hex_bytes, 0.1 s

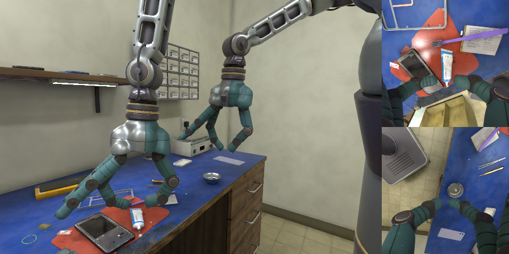R 133 173 741, -6 100 2, -93 -7 36, 15, tips 0 -23 232, 37 161 210, 0 21 234, -37 164 207. L -143 290 508, -8 99 -7, 94 9 32, 38, tips 0 35 208, 37 -164 207, 0 -32 211, -37 -164 207. Camera 336, 0 14 99, 100 -1 0

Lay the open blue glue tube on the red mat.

800800800800800800EBC8008008008008008008008008008008008007B1815729800800800CF2800800800800800800800800800800800800
